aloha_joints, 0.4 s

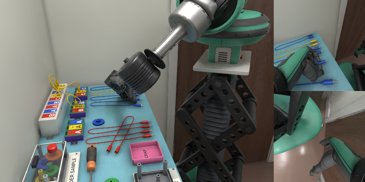R joints -3 21 -68 34 20 -20 51, -21 -270 450, -68 -6 -73, 73 -6 -68, 96, tips 15 -12 123, 21 106 124, 4 106 125, -13 107 122, -28 104 102. L joints 38 45 -72 92 94 -41 -25, 354 54 797, -38 -26 -89, -56 83 0, 3, tips 18 -33 107, 19 -57 109, 7 -45 63, -10 -42 56, -22 -41 51. Torso joints 349. Base. Camera -103 953 1319, 40 -81 -42, -90 -43 -3
[0.659, 0.778, -1.254, 1.599, 1.648, -0.716, -0.440, 0.03, 0.018, -0.033, 0.107, 0.019, -0.057, 0.109, 0.007, -0.045, 0.063, -0.010, -0.042, 0.056, -0.022, -0.041, 0.051, -0.057, 0.372, -1.192, 0.596, 0.351, -0.348, 0.886, 1.00, 0.015, -0.012, 0.123, 0.021, 0.106, 0.124, 0.004, 0.106, 0.125, -0.013, 0.107, 0.122, -0.028, 0.104, 0.102, 0.349, 0.000, 0.000, 0.000]

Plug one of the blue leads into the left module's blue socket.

[0.659, 0.778, -1.254, 1.598, 1.648, -0.716, -0.441, 0.08, 0.018, -0.030, 0.106, 0.019, -0.060, 0.107, 0.007, -0.045, 0.063, -0.010, -0.042, 0.057, -0.021, -0.042, 0.052, -0.057, 0.372, -1.192, 0.596, 0.351, -0.348, 0.886, 1.00, 0.015, -0.012, 0.123, 0.021, 0.106, 0.124, 0.004, 0.106, 0.125, -0.013, 0.107, 0.122, -0.028, 0.104, 0.102, 0.349, 0.000, 0.000, 0.000]
